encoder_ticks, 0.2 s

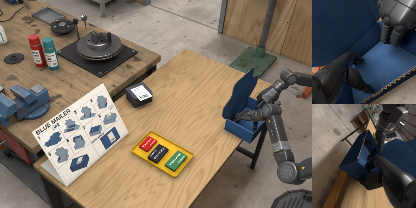R joints 43 35 -44 97 67 -59 -49, 520 -104 841, 36 4 -93, 16 98 10, 6, tips 15 36 123, 23 58 125, 6 58 124, -10 44 55, -22 42 50. L joints 40 13 -44 95 14 -81 36, 529 43 815, 2 0 -100, -98 17 -2, 95, tips 15 7 124, 21 -103 125, 5 -102 124, -12 -101 121, -28 -101 104. Torso joints 282. Base. Camera 208 1316 2093, 43 -60 -68, -81 -59 0
2537,2442,1546,3148,2805,1376,1496,6,15,36,123,23,58,125,6,58,124,-10,44,55,-22,42,50,2500,2200,1543,3129,2204,1128,2459,95,15,7,124,21,-103,125,5,-102,124,-12,-101,121,-28,-101,104,282,0,0,2048

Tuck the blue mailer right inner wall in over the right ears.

2528,2439,1540,3134,2804,1383,1485,0,16,41,122,23,57,125,6,55,123,-10,44,55,-22,42,51,2494,2201,1540,3121,2205,1132,2458,92,15,5,124,21,-103,125,4,-100,125,-12,-102,122,-28,-101,104,281,0,0,2048
